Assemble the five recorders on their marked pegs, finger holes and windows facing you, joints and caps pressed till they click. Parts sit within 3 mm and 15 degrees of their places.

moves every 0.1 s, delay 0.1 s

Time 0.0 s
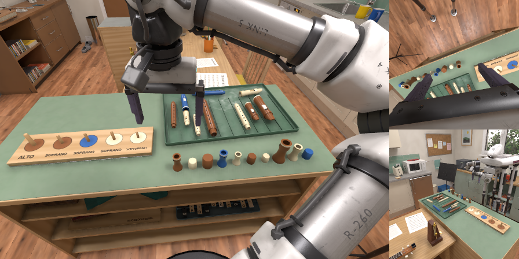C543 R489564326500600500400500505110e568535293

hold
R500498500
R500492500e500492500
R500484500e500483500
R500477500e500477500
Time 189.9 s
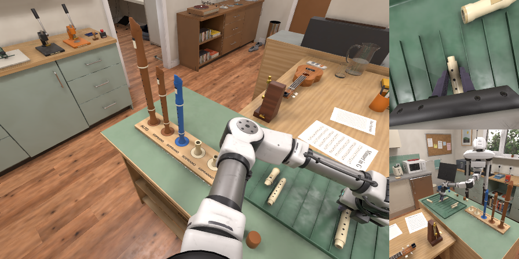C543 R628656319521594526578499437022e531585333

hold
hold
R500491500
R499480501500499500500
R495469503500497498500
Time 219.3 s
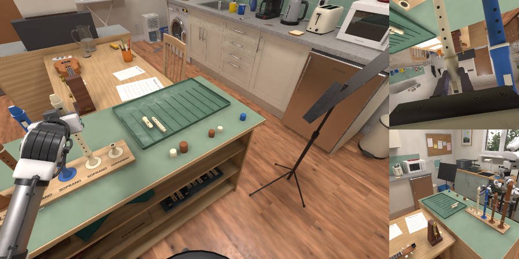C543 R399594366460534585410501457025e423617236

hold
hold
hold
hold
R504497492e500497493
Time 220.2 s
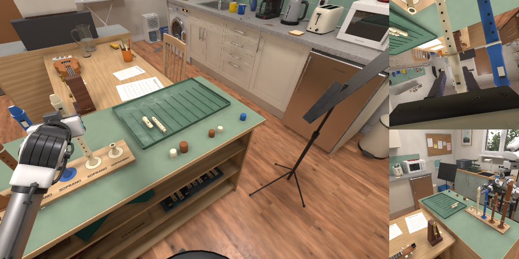C543 R407592360460537584409491460027e422614231

R528513520484509517500
R524516528482511518500
R520516528482512519500
R517515526483512519500e489464527
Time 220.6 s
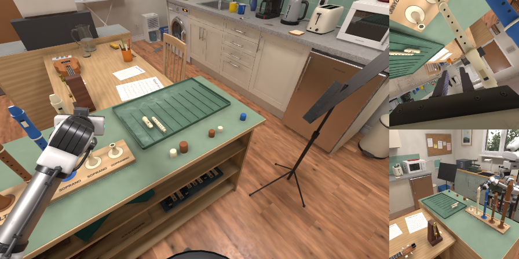C543 R416598369462546580410462479027e417602241

R514514525483513518500
R513513524483513517500
R513513523483514517500
R513513522483515517500
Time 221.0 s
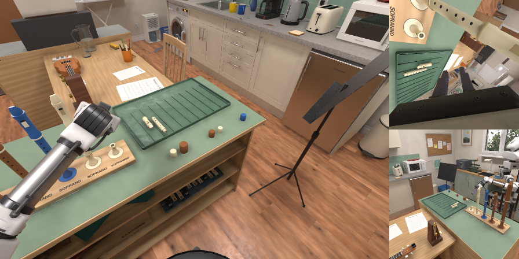C543 R423605381463557573424436512027e414587253

R513512521483515516500
R513512521483516515500
R512512520483517515500
R512512520484517515500e508472530
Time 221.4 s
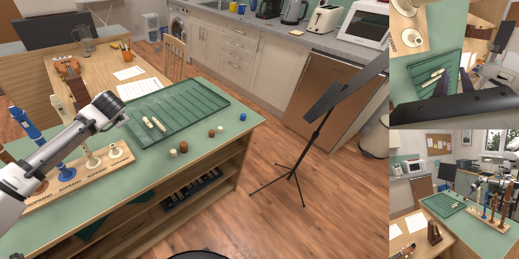C543 R427609389466566567444429542027e415576266

R512512520484517514500e509477529
R512511520484518514500e511481530
R511511520484519513500e512484529
R512512520484520513500e514487531
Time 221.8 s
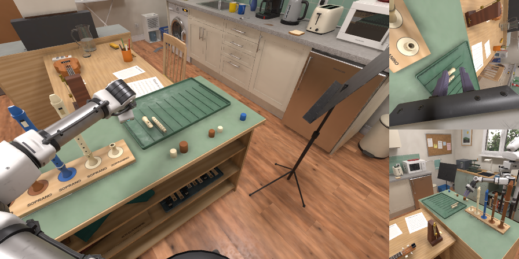C543 R433614399469575558477435572027e419567279

R512512520485520512500e515491531
R512512520485521511500e516492530
R512511521485521511500
R513512521485521511500
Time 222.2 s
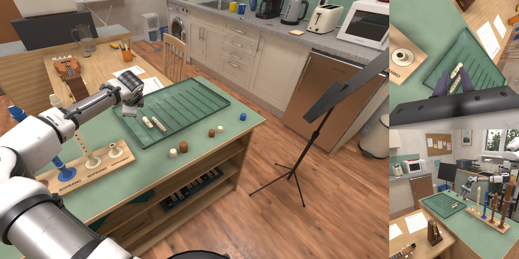C543 R437619407472582550507450586027e426563292

R513513522485522510500
R514513522486523509500
R514514523486523508500
R514516524486523508500
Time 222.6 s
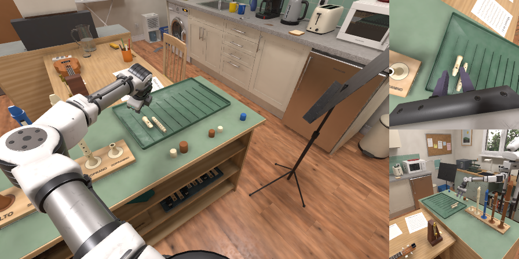C543 R443625417476588541542472586027e436565305

R515518525487524508500
R516522527487524507500
R515526527487523506500
R512528521490519504500
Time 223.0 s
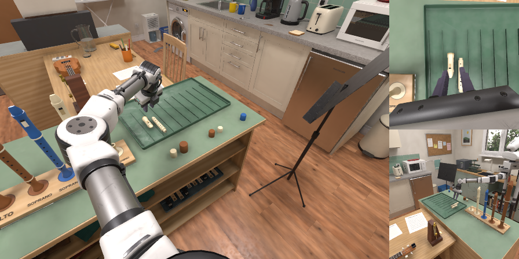C543 R449634428479593530571493570027e451573321

R508527514494514503500
R503520507497507502500
R501513502e506504503
R500507500
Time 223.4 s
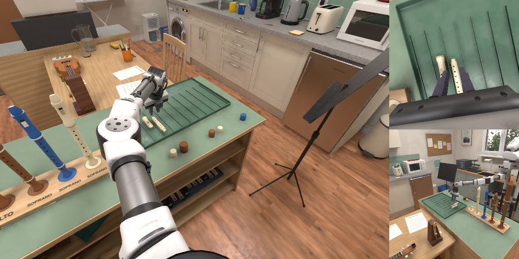C543 R451643431480594527579499561027e459578326

hold
hold
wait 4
R499505500
R499511500
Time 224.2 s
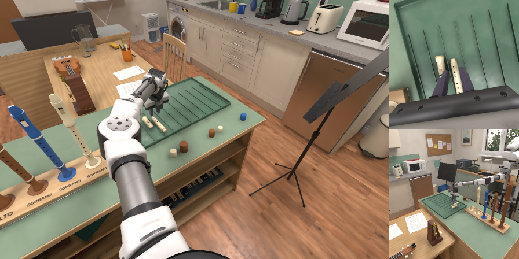C543 R451644432480594527579499561027e459578326

R500516500
R500519500
R500519500500501500500
R500517500
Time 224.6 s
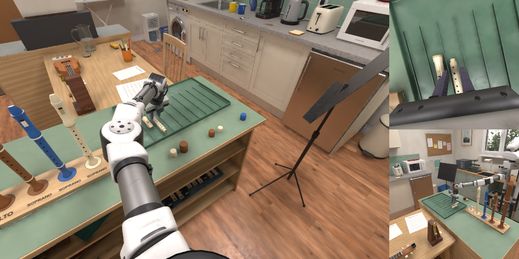C543 R451652431480594527580499560027e460583326

R500512500
R500508500
hold
hold
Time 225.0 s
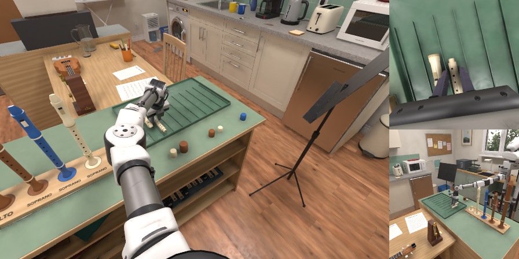C543 R451656431480594527580499560027e461585326

R500500500500500500473
hold
hold
hold
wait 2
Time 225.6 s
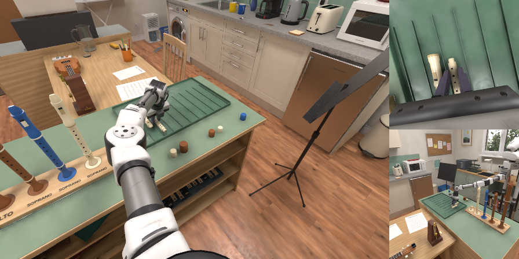C543 R451656431480594527580499560018e461585326

hold
hold
R500491500
R499481500500499500500
R498471497502495499500e488482494
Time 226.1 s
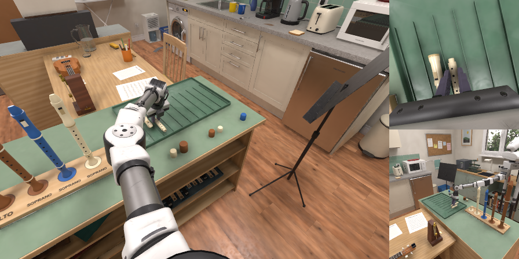C543 R451652431480594527580499561018e460583326

R497466493505490498500e478476489
R494469488509484496500e469475481
R492475483511479495500e465481474
R491481480513477494500e465486473
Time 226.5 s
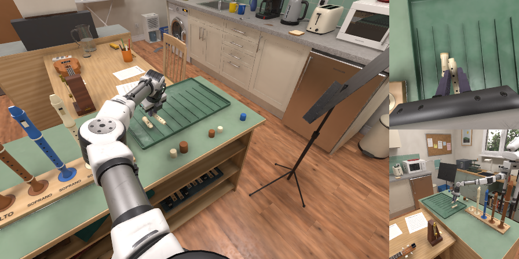C543 R449639427478591534564488576018e448574318

R491485481513476493500e470488473
R491488481513476492500e474489474
R491490482514477492500
R491492482514478491500
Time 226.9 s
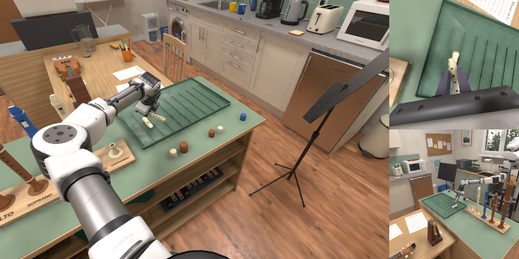C543 R445633418473585545529463588018e436569307

R491493483514478490500
R492494483515478490500
R492494484515478489500e483504477
R492495484515479489500e484504476
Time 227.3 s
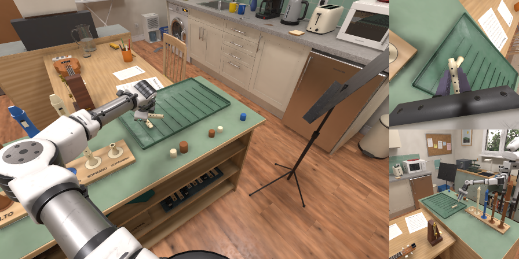C543 R441630410470579554494442581018e428570296

R492496483515479488500
R492496483516480487500
R492495484516481487500
R492496484516481487500
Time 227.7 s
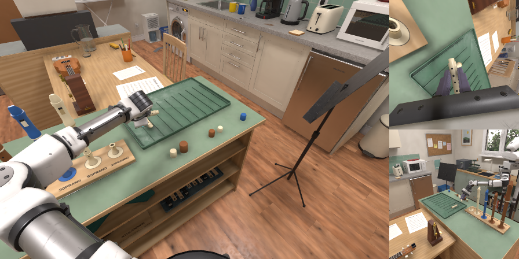C543 R438628404467572561465431563018e422576286

R492495484516482486500
R492496484516482485500
R492495484516483485500
R492496483517484485500e495529473
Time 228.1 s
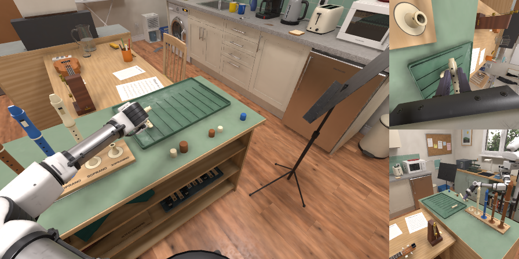C543 R435626397465564568437430533018e418587275

R491496483517484484500e497531472
R491496482517485484500e500535472
R491496482517485483500e503538471
R491496481517486483500e506539470
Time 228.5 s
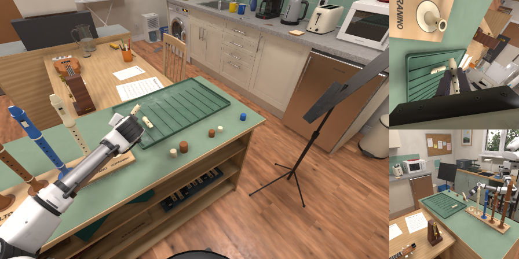C543 R431625389462554575418443500018e418602262

R490496481518487483500e510540471
R488498480518488482500
R486499479517488482500
R484502480517489482500
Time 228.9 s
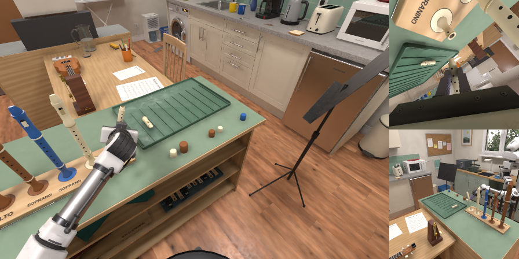C543 R426624380460544581409470472018e423619249

R482506482517490482500
R482512492515492485500
R485516502511495489500
R490515507505497494500e510512500
